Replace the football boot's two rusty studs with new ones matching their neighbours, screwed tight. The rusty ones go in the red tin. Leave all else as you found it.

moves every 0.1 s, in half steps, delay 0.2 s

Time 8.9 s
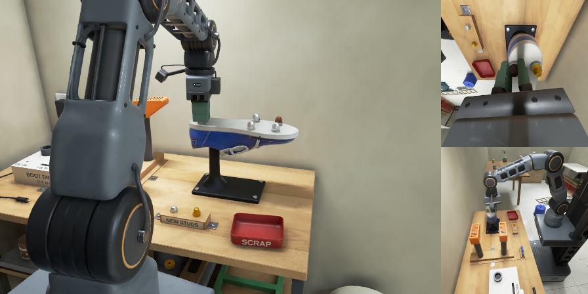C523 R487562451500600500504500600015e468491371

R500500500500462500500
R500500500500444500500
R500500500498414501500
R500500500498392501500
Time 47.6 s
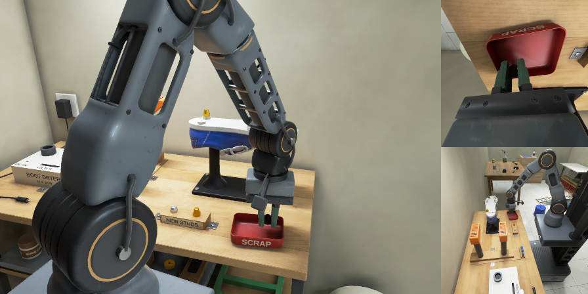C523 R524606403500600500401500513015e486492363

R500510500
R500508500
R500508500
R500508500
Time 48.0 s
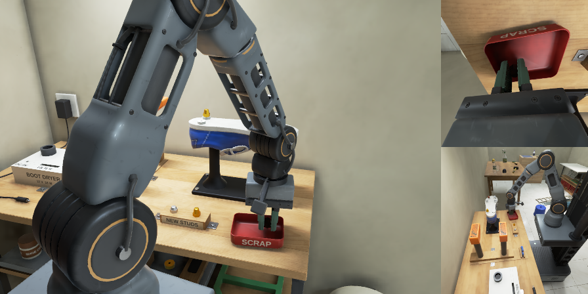C523 R524608403500600500401500514015e487492364

R500508500
R500506500
R500506500
R500506500
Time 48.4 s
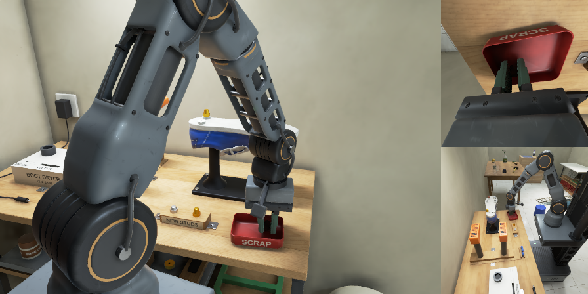C523 R524609403500600500401500514015e488493365

R500500500
hold
hold
hold
hold
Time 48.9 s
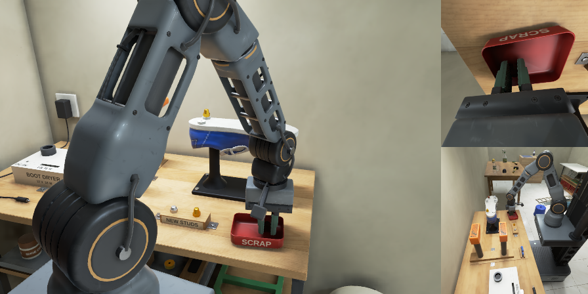C523 R524610403500600500401500514015e488493365

hold
R500500500500500500510
R500500500500500500508
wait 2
R500498500
R500484500
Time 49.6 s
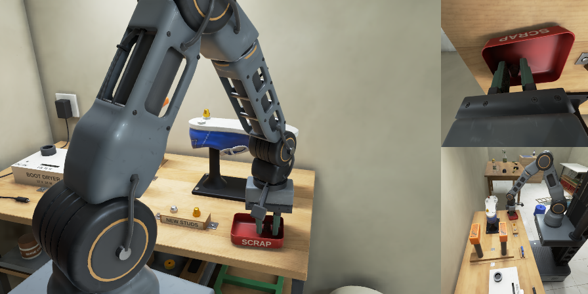C523 R524610403500600500401500514023e488493365

R500464500
R491440502
R480420504500502500500
R447432512500506500500
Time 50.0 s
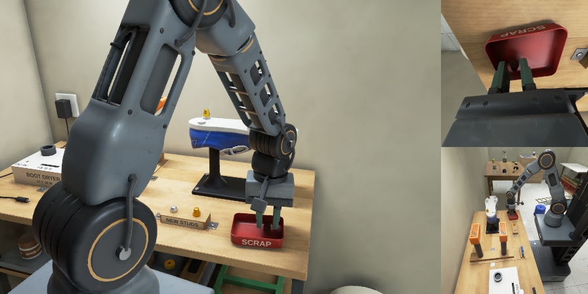C523 R524605403500600500401500514023e486492363

R412458521500508500500
R390482526497510500500
R386496527498512501500
R396506524500510500500
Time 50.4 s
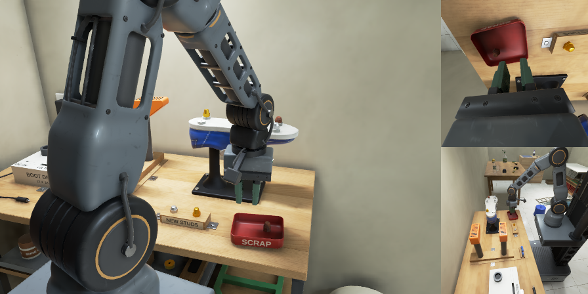C523 R510592407501600500402501519023e475486355

R409514520500510500500
R437520515501508502500
R463524509500504503500
R483522504
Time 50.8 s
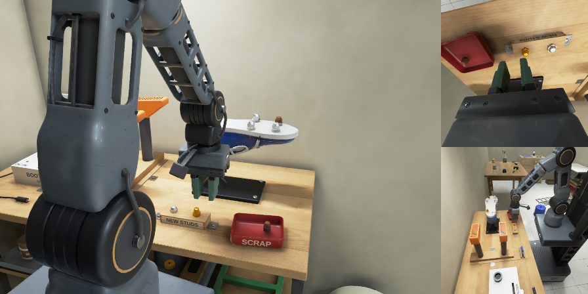C523 R489593411501600500403501526023e467484354

R494518502500502500500
R497512500
hold
R500502500
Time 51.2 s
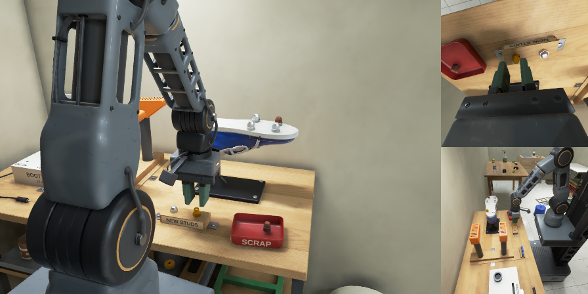C523 R485598412501600500404501528023e467485358

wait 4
R500502500500500500504
R500506500
R498508501
R498510501
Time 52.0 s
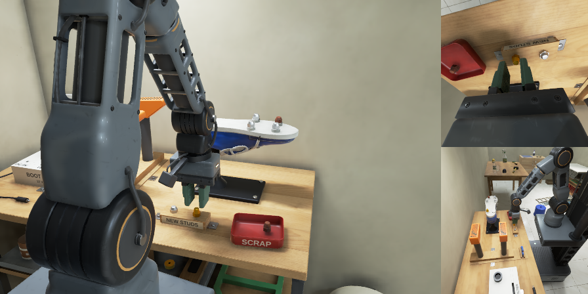C523 R485598412500600500404500528023e467486358

R498510501
R500510500
R500510500
R498510501
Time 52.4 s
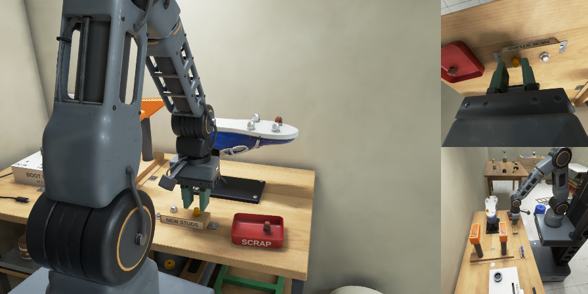C523 R485600413500600500404500528027e468486360

R498510501
R501510502
R501510502
R500508500
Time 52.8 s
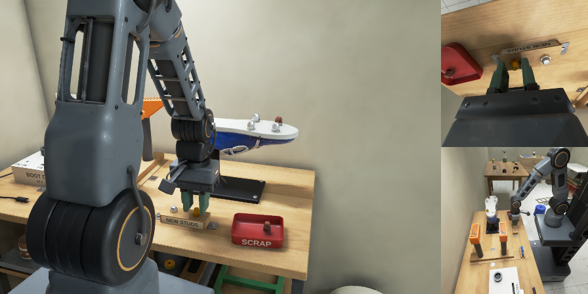C523 R485603413500600500404500528027e468487362

R499508498
R500510500
R500510500
R500508500
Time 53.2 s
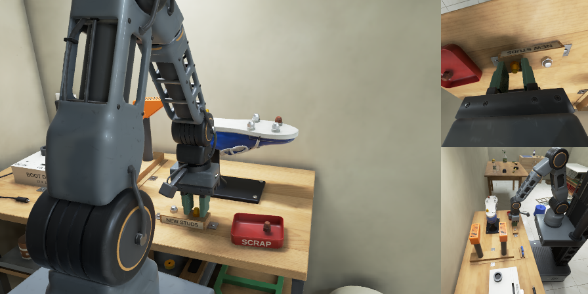C523 R485605413500600500404500528027e469488363

R500506500
R500506500
R500504500
R500500500
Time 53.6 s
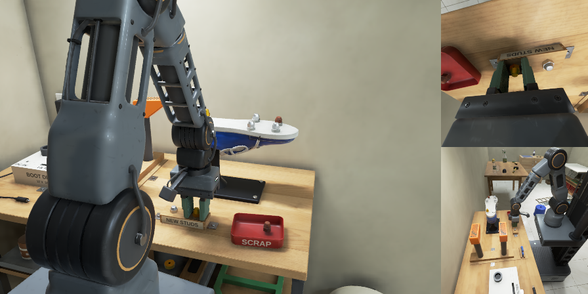C523 R485607413500600500404500528027e469488365

hold
hold
hold
hold
hold
R500500500500500500473
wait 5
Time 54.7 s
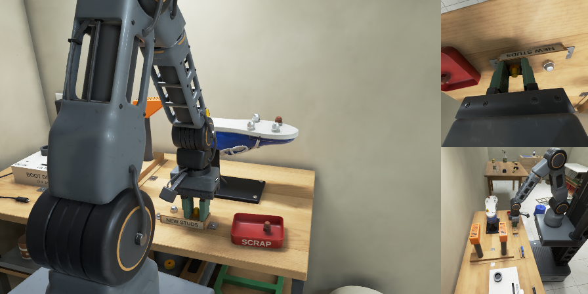C523 R485607413500600500404500528026e469488365

hold
R500488500
R500466500
R500442500
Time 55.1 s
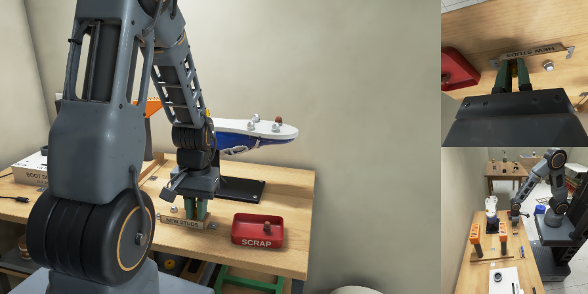C523 R485607413500600500404500528015e469488365

R500422500
R500410500
R501404502498498501500
R501406502498486501500
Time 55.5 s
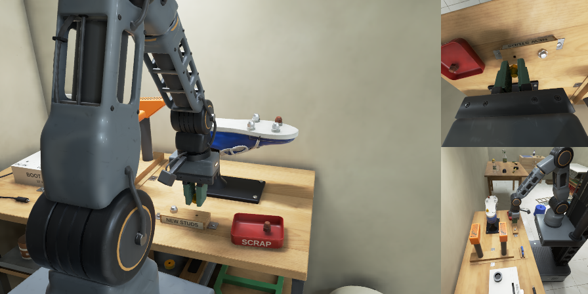C523 R485593413501600500404500528015e465484352

R501404504500466500500
R501406507501438502500
R502406514500412503500
R502412527498398501500
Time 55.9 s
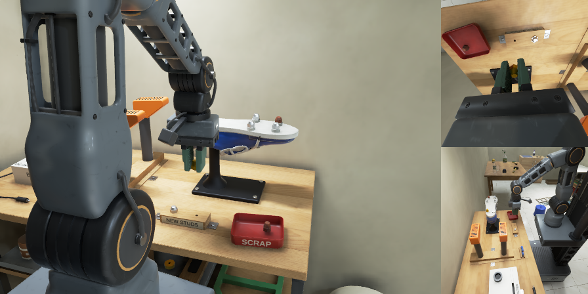C523 R485571413500600500401500510015e462482341

R501418544500394500500
R504436563500394500500
R506456580500392500500
R505478591501392502500
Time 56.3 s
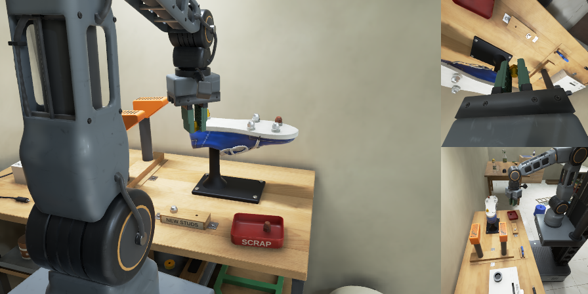C523 R485554418500600500415500447015e461482340

R504494597501394502500
R505508594501398502500
R504522590501406502500
R504532565503430500500
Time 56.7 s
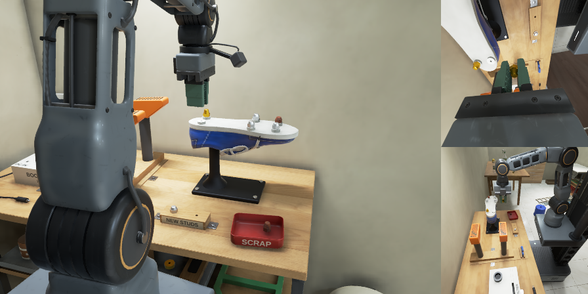C523 R486548439500600500489500401015e466486361

R503540534503462500500
R502534511502484499500
R500524503500494500500
R500514500
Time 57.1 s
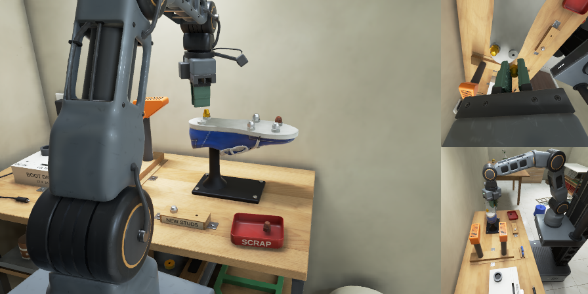C523 R486555451500600500532500405015e468490370

hold
R500504500
hold
R500500500
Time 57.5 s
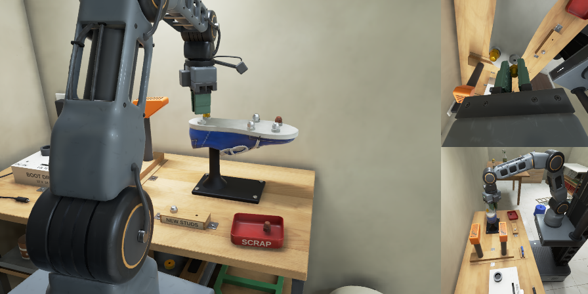C523 R486557451500600500533500406015e468490370

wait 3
R500502500
R500508500
R500510500
R500510500
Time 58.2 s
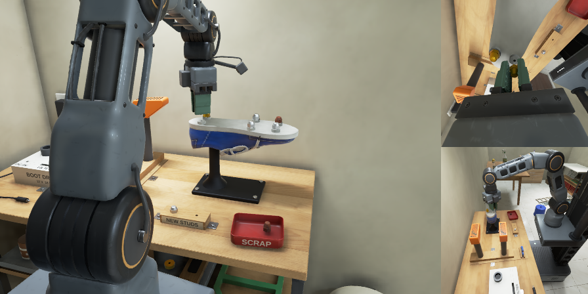C523 R486558451500600500533500406015e468491370

R502510499
R502510499
R500508500
R500506500
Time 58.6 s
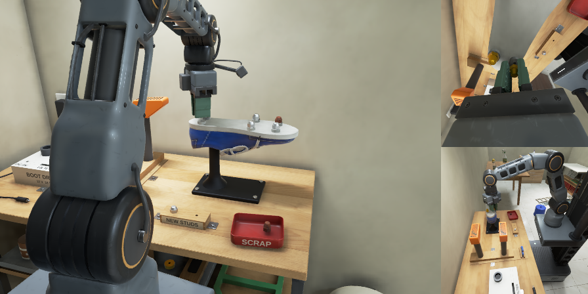C523 R487560451500600500533500406015e468491371

R500504500
R500504500
R500504500
R500504500
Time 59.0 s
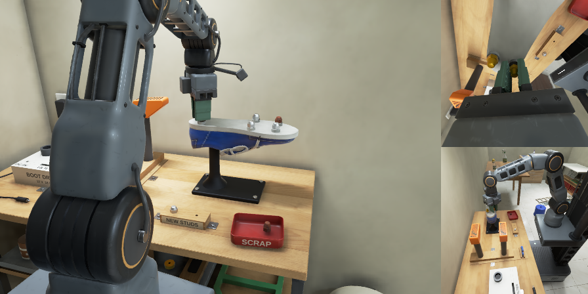C523 R487561451500600500533500406015e468491371

hold
R500504500
R500506500
R500500500
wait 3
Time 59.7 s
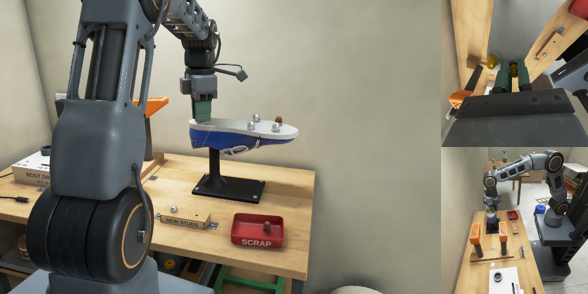C523 R487562451500600500533500406015e468491371

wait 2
R500502500500528500500
R500502500500558500500
R500502500499584498500
R500502500499600498500
R500502500499608498500
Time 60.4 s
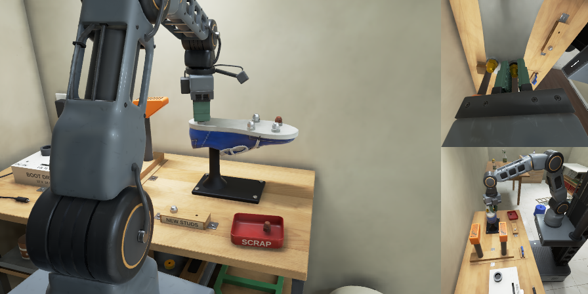C523 R487562451500600500505500400015e468491371

R500502500499608498500
R500502500499608498500
R500502500499610498500
R500502500499610498500
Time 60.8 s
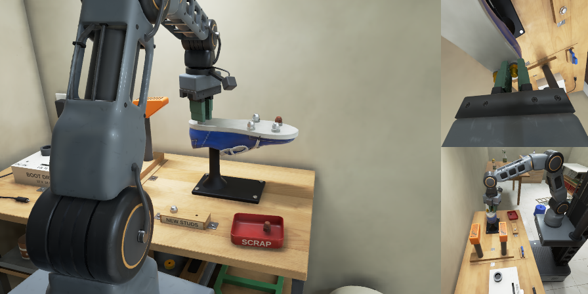C523 R487562451500600500425500434015e468491371

R500502500499610498500
R500502500499610498500
R500502500499608498500
R500502500499610498500
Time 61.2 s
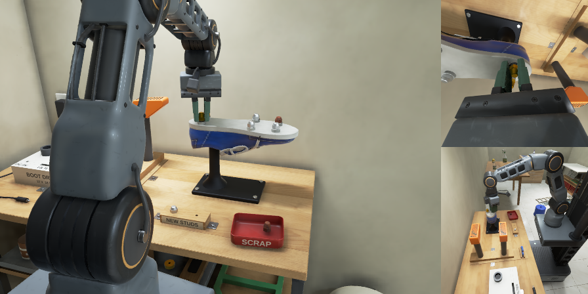C523 R487562451500600500400500500015e468491371

R500502500499610498500
R500502500499612498500
R500502500499608498500
R500502500499610498500
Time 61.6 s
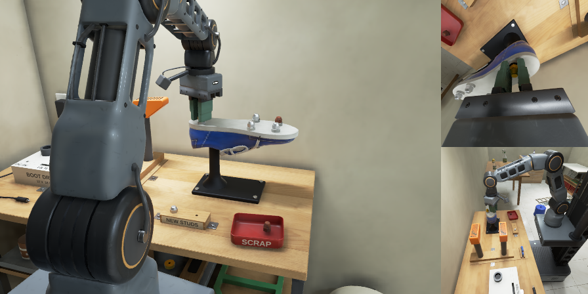C523 R487562451500600500432500573015e468491371

R500502500499610498500
R500502500499610498500
R500504500499610498500
R500504500499608498500
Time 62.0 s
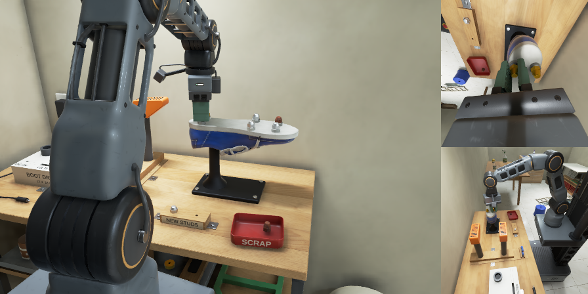C523 R487562451500600500507500600015e468491371

R500504500499604498500
R500504500499582498500
R500504500499554498500
R500502500499526498500
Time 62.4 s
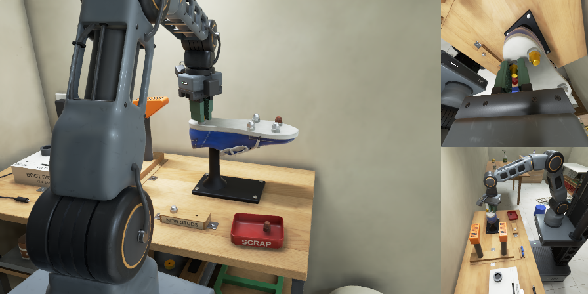C523 R487562451500600501576500565015e468491371

hold
hold
R500502500500500500510
R500502500500500500508
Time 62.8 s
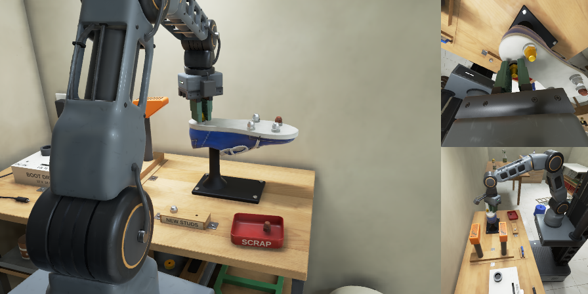C523 R487562451500600501586500551015e468491371

hold
hold
hold
hold
R500500500
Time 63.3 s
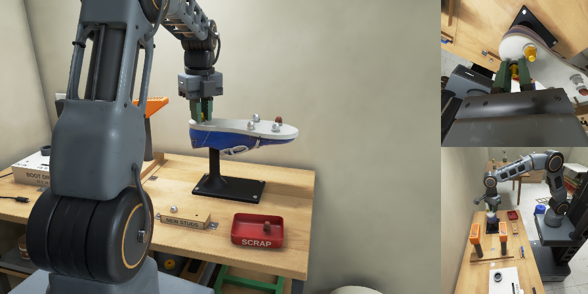C523 R487562451500600501586500551022e468491371

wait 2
R500500500500472500500
R500500500498442501500
R500500500498414501500
R500500500500394500500
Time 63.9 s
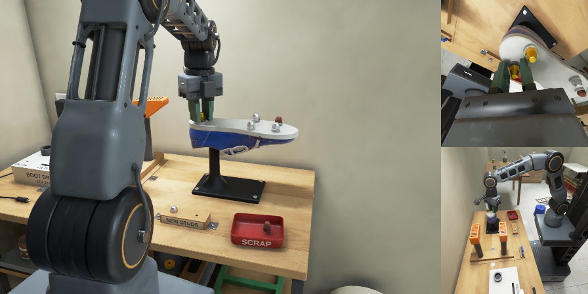C523 R487562451500600501582500558023e468491371

R500498500501384502500
R500498500501382502500
R500500500501384502500
R500500500500382500500
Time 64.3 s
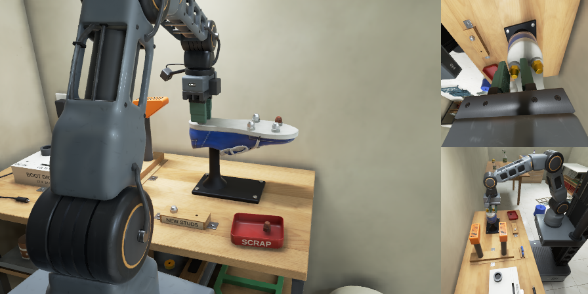C523 R486562451500600500521500598023e468491371

R500500500500382500500
R500500500500380500500
R500500500498384501500
R500498500498382501500
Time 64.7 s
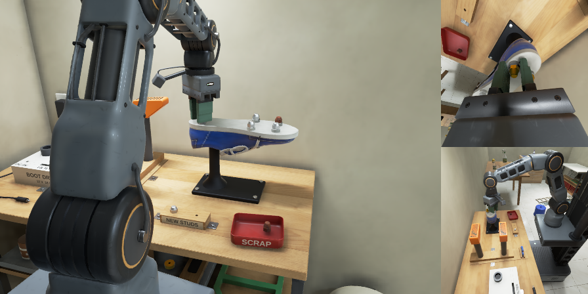C523 R486562451500600500438500578023e468491371

R500500500501382502500
R500498500501382502500
R500500500500382500500
R500500500500382500500
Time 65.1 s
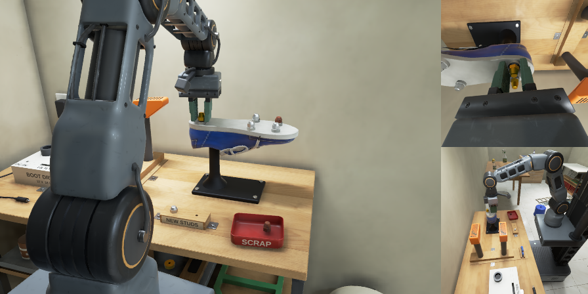C523 R486562451500600500400500492023e468491371

R500500500501382502500
R502498499500382503500
R502500499500382500500
R500500500500384500500
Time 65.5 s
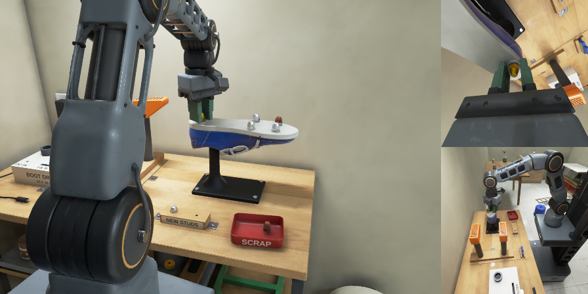C523 R486562451500600500434500425023e468491371

R500500500500382500500
R500500500501382502500
R500498500501380502500
R500498500500388500500
